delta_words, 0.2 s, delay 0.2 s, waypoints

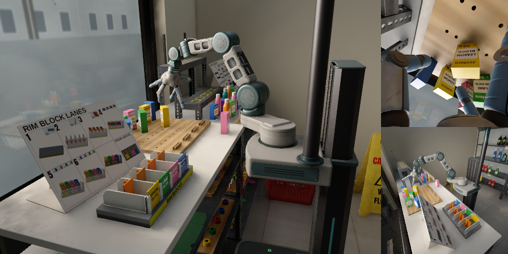R -147 359 1616, -30 93 22, -61 -1 -79, 72, tips 0 -45 158, 124 0 138, 0 45 158, -124 0 138. Base. Camera 1395, -1 31 95, 100 4 0

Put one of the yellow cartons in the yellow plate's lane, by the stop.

R right 10 near 8 ccw 18 tipleft 1 close 1i500500500m500500500r500500500 B500500499
